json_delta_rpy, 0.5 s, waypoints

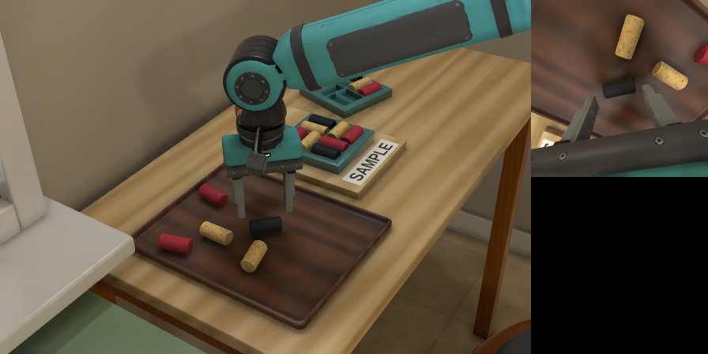R 617 54 58, 0 0 -100, 91 42 0, 62. Camera 350 905 729, 24 -79 -57, -96 -27 -4

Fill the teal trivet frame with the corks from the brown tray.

{"arm": {"position": {"x": 0.1, "y": -1.4, "z": -15.3}, "rotation": {"roll": 0.0, "pitch": 0.1, "yaw": -0.5}}}
